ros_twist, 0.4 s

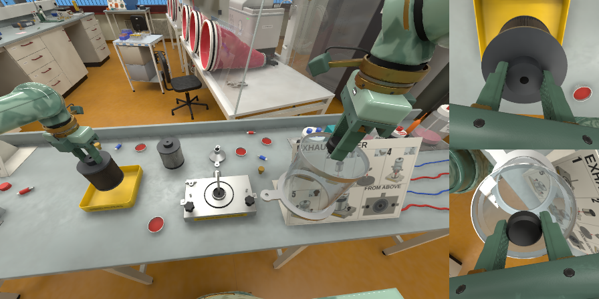R 334 -245 393, 0 0 -100, 91 -42 0, 37. L 526 394 203, 0 0 -100, -16 -99 0, 38. Base. Camera 127 -7 619, 69 -7 -72, -9 -100 0

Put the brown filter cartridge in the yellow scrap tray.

right_twist: {linear: {x: 0.000, y: 0.000, z: 0.000}, angular: {x: 0.00, y: 0.00, z: 0.00}}
right_gripper: {position: 0.020}
left_twist: {linear: {x: 0.002, y: 0.005, z: -0.022}, angular: {x: 0.00, y: 0.01, z: 0.00}}
left_gripper: {position: 0.025}
cmd_vel: {linear: {x: 0.000, y: 0.000}, angular: {z: 0.000}}
